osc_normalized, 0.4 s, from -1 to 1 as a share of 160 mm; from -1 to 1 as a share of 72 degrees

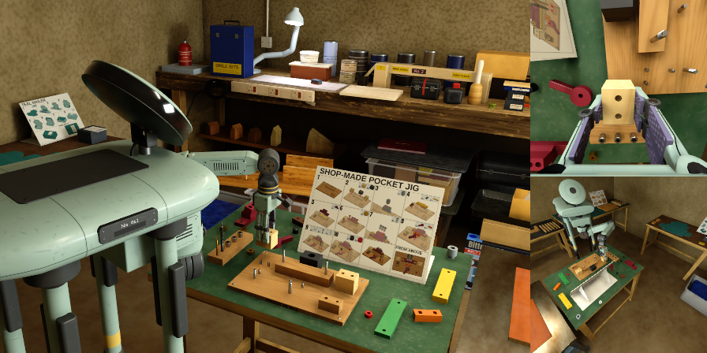R 637 66 934, 1 1 -100, -98 -20 -1, 43. Base. Camera -436 -889 1691, 69 62 -36, 68 -74 2

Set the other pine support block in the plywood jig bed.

[-0.246, -0.179, -0.069, 0.001, 0.002, 0.033, 0.44, 0.000, 0.000, 0.000]
